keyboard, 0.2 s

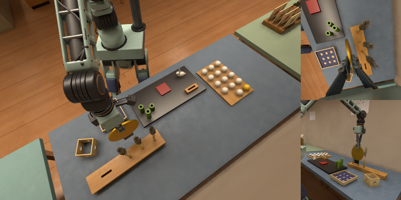R -158 534 173, 1 100 -1, 55 -1 -84, 7. Base. Camera 772, -7 88 47, 100 8 0

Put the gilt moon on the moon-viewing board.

> d39 f8 w28 x7
